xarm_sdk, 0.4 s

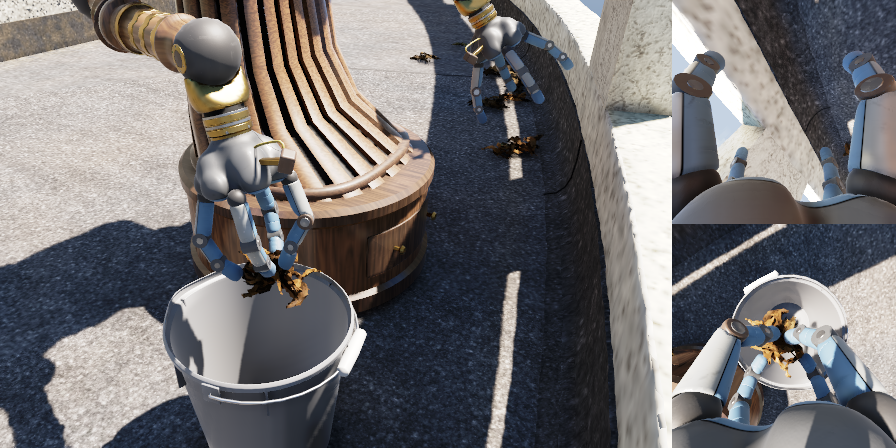R 279 -500 364, 32 -8 -95, -83 -50 -24, 51, tips 0 -22 177, 14 0 177, 1 49 178, -50 -1 178. L 398 315 405, 57 14 -81, -67 -50 -55, 195, tips 0 110 179, 110 0 179, 0 -110 179, -110 0 179. Camera 679 -972 797, -45 73 -52, 85 53 0
right.set_servo_cartesian([279.1, -500.4, 364.3, -165.8, -12.9, -62.0])
right.set_gripper_position(223)
right.move_thumb(0.0, -21.8, 176.7)
right.move_index(13.6, 0.0, 176.8)
right.move_middle(1.0, 49.1, 177.8)
right.move_ring(-50.0, -0.9, 177.6)
left.set_servo_cartesian([397.8, 315.4, 405.4, -145.6, -11.1, -60.7])
left.set_gripper_position(850)
left.move_thumb(0.0, 109.7, 178.8)
left.move_index(109.8, 0.0, 178.8)
left.move_middle(0.0, -109.8, 178.8)
left.move_ring(-109.8, 0.0, 178.8)

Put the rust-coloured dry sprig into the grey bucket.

right.set_servo_cartesian([272.6, -506.2, 363.6, -167.5, -12.2, -62.6])
right.set_gripper_position(214)
right.move_thumb(0.0, -21.8, 176.9)
right.move_index(11.4, -0.1, 175.7)
right.move_middle(0.2, 46.7, 177.1)
right.move_ring(-46.9, -0.3, 177.1)
left.set_servo_cartesian([397.9, 315.5, 405.2, -145.7, -11.0, -60.7])
